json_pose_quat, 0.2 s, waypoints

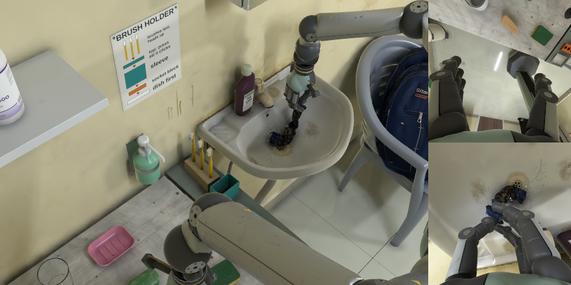R 601 -400 121, -1 1 -100, 51 86 0, 0, tips 0 -9 145, 23 -4 144, 0 9 149, -23 -5 144. L 460 446 339, 0 0 -100, 0 -100 0, 126, tips 0 76 145, 23 -74 147, 0 -74 147, -23 -74 147. Base. Camera 233 755 1259, 34 -57 -75, -85 -53 1
{"right": {"position": [0.601, -0.400, 0.121], "rotation": [0.006, -0.267, -0.964, -0.001], "gripper": 0.000, "thumb": [0.000, -0.009, 0.145], "index": [0.023, -0.004, 0.144], "middle": [0.000, 0.009, 0.149], "ring": [-0.023, -0.005, 0.144]}, "left": {"position": [0.460, 0.446, 0.339], "rotation": [0.001, 1.000, 0.000, -0.001], "gripper": 0.126, "thumb": [0.000, 0.076, 0.145], "index": [0.023, -0.074, 0.147], "middle": [0.000, -0.074, 0.147], "ring": [-0.023, -0.074, 0.147]}, "base": [0.000, 0.000, 0.000]}

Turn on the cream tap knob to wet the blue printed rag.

{"right": {"position": [0.668, -0.436, 0.145], "rotation": [-0.034, -0.147, -0.987, -0.059], "thumb": [0.000, 0.001, 0.141], "middle": [0.000, -0.002, 0.145], "ring": [-0.023, -0.005, 0.145]}, "left": {"position": [0.459, 0.447, 0.338]}, "base": [0.000, 0.000, 0.001]}
